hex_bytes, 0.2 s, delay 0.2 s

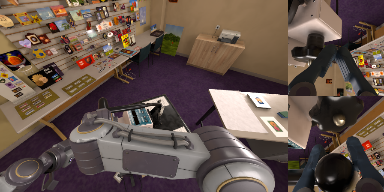R -157 374 177, -27 86 44, -93 -13 -34, 30. L -268 443 102, 16 80 58, -91 -12 41, 0. Base. Head -20 50. Camera 1791, 0 77 64, 100 0 0

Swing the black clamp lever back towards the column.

81280581A800800800FFF800800800800800800FFF800800800800800
